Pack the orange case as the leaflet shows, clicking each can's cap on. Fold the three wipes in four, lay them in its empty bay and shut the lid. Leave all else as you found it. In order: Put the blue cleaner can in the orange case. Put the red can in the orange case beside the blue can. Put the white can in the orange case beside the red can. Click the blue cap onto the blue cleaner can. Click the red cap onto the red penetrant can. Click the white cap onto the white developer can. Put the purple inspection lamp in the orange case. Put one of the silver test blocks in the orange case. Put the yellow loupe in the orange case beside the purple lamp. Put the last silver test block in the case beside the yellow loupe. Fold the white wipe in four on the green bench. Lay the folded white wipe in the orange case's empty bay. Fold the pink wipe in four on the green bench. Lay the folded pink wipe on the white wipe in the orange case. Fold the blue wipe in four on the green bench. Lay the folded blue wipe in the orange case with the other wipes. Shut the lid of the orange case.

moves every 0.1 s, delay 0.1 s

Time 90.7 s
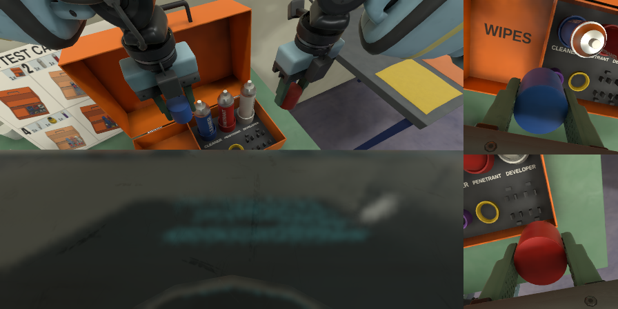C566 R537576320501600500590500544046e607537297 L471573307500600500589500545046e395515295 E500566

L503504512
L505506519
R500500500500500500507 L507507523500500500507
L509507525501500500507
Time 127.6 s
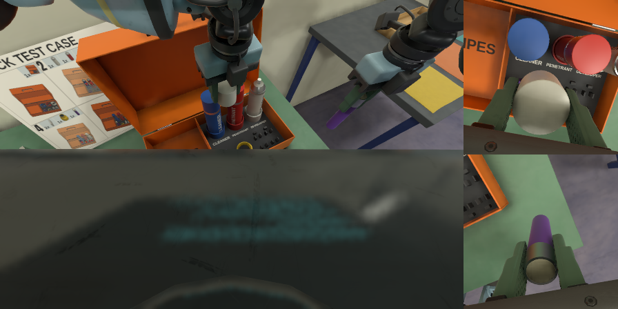C566 R576579314500600500597500525028e633539268 L497574321492598515589500546050e423515305 E500566

B505487500
B504491500
B503494500
hold
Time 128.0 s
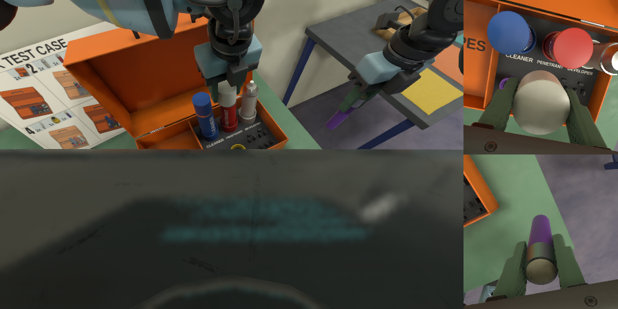C566 R576579314500600500597500525028e634539269 L497574321492598515589500546050e424515305 E500566

hold
hold
hold
hold
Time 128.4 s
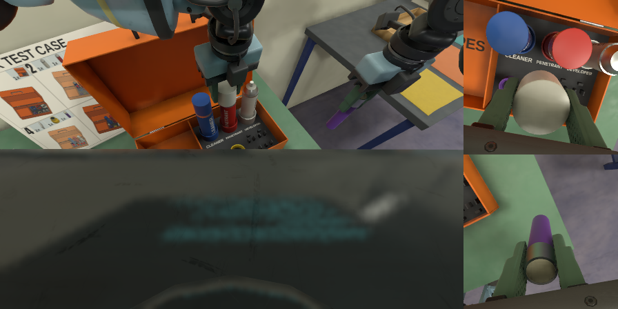C566 R576579314500600500597500525028e635539269 L497574321492598515589500546050e425515306 E500566

L505501506
L510502512
L516504519
L521505524
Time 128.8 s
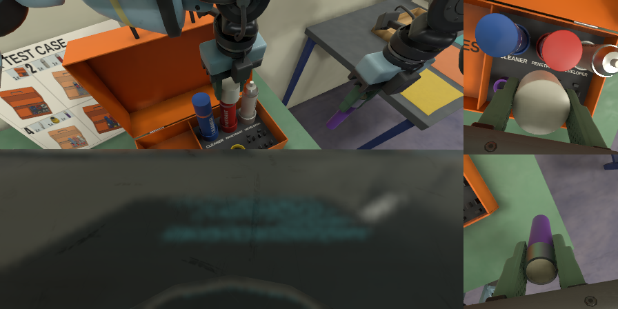C566 R576579314500600500597500525028e635539269 L501575326492598515589500546050e429516307 E500566

L523505527
L523504527
L521505526
L518507523501501500500
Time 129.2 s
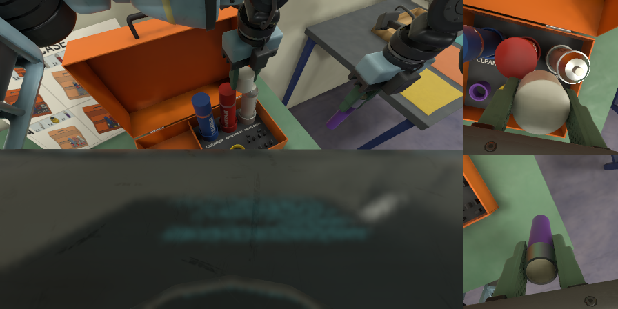C566 R576579314500600500597500525028e635539269 L511577337492599515589501546050e441520308 E500566

L515509520
L512510517
L508509512
L505506508
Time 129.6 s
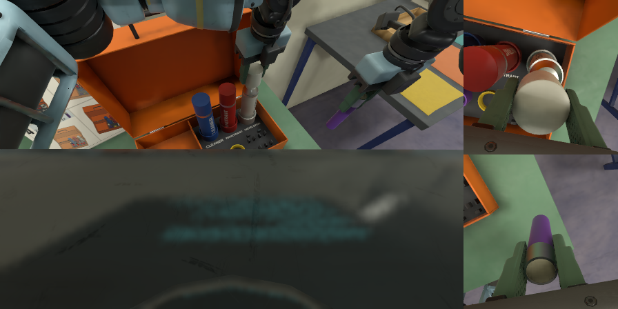C566 R576579314500600500597500525028e635539269 L516581344492598515589500545050e448523308 E500566

L502504504
hold
hold
hold
L500501501
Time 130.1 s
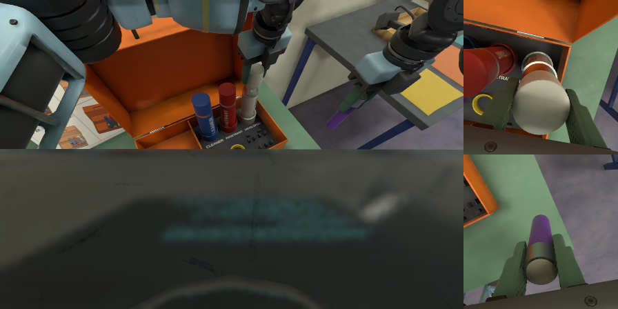C566 R576579314500600500597500525028e635539269 L517582346492598516589500545050e450524308 E500566

L499503501
L498507502
L498508502
L498509502
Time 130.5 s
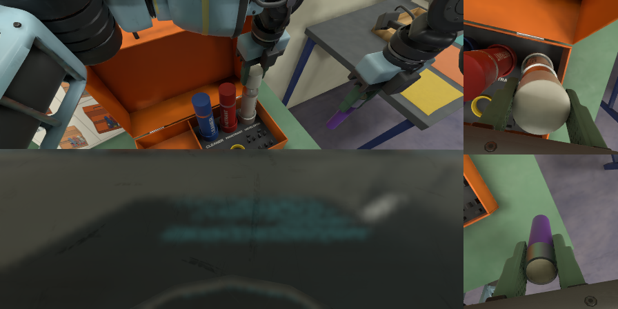C566 R576579314500600500597500525028e635539269 L516584346492598516589500545050e449525308 E500566

L498509502
L499510501500500500508
L500509500
L500509500
